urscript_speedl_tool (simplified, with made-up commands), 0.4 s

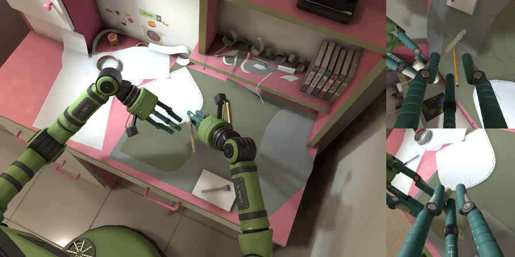R 4 908 439, -48 56 67, 81 0 58, 20. L -54 926 417, 77 56 -32, -64 67 -37, 37. Camera 1072, 0 92 40, 100 0 0

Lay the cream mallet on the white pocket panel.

right: speedl(in_tool([0.000, 0.000, 0.000, 0.00, 0.00, 0.00]), a=5)
right: rq_move(254)
left: speedl(in_tool([0.001, 0.028, 0.097, 0.05, 0.05, -0.06]), a=5)
left: rq_move(162)
